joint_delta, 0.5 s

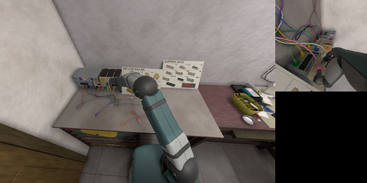R joints -35 47 81 -6 -63, 697 414 156, 74 -14 -66, 17 98 -1, 12, tips 18 28 107, 17 66 108, 7 44 68. Torso joints 625. Base. Camera 19 177 757, 68 3 -74, 4 -100 0

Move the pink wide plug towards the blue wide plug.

R516451486767831514t498491500i499509499m499500506 B500500501
